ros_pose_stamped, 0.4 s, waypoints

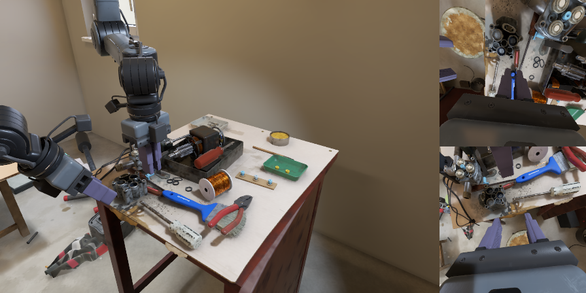R 303 -22 91, 5 59 -81, 100 -9 0, 50. L 318 102 94, 0 1 -100, 0 100 1, 12. Base. Camera 768 -255 440, -51 72 -47, 81 59 1
right_pose: {position: {x: 0.3034, y: -0.0216, z: 0.0909}, orientation: {x: -0.702, y: -0.642, z: -0.228, w: 0.209}}
right_gripper: {position: 0.0500}
left_pose: {position: {x: 0.3181, y: 0.1024, z: 0.0935}, orientation: {x: -0.002, y: -1.000, z: -0.003, w: 0.000}}
left_gripper: {position: 0.0116}
base: {forward: 0.0000, left: 0.0000, turn_left: 0.000}

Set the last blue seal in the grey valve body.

right_pose: {position: {x: 0.3036, y: -0.0211, z: 0.0909}, orientation: {x: -0.702, y: -0.642, z: -0.227, w: 0.209}}
left_pose: {position: {x: 0.2808, y: 0.0601, z: 0.0763}, orientation: {x: 0.002, y: -1.000, z: 0.000, w: -0.002}}
left_gripper: {position: 0.0103}
base: {forward: -0.0001, left: -0.0001, turn_left: 0.000}
